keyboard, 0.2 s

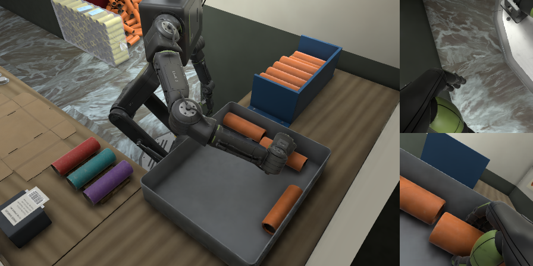R 265 853 753, 4 91 41, 55 -36 75, 48, tips 15 15 124, 21 78 125, 4 77 125, -12 77 121, -28 77 109. L -11 1330 1525, -63 72 30, -74 -67 8, 96, tips 15 12 123, 21 -106 124, 4 -106 125, -13 -107 122, -28 -104 102. Base. Camera 1685, -1 71 70, 100 1 0

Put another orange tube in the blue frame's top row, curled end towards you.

R> a2 r25 s1 x15 thumb 0 -3 1 index 0 1 1 middle 0 0 1 ring 0 -2 0 little 0 -1 0
